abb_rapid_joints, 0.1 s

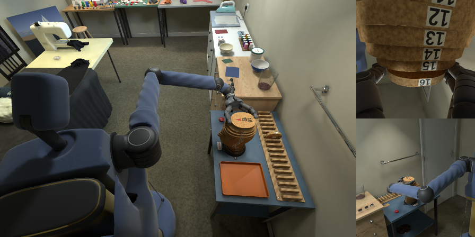R joints 84 6 102 100 24 77 -144, 253 -790 290, -100 8 2, -8 -100 0, 124, tips 0 -75 178, 15 66 179, -15 76 178. Torso joints 618. Base. Camera -281 -339 1060, 63 -9 -77, -20 -98 -5
MoveAbsJ [83.9,5.5,102.2,99.6,23.9,77.3,-144.5], vmax, fine, tool0;
g_MoveTo 124.0;
Set_thumb [0.0,-75.3,177.6];
Set_index [15.2,66.2,178.5];
Set_middle [-15.2,76.2,177.7];
Set_torso [618.0];
Set_base [0.0,0.0,0.0];

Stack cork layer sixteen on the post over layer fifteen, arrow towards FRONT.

MoveAbsJ [83.8,5.5,102.2,99.4,24.1,77.5,-144.6], vmax, fine, tool0;
g_MoveTo 123.4;
Set_thumb [0.0,-76.4,177.6];
Set_index [15.2,67.2,179.0];
Set_middle [-15.2,77.2,178.2];
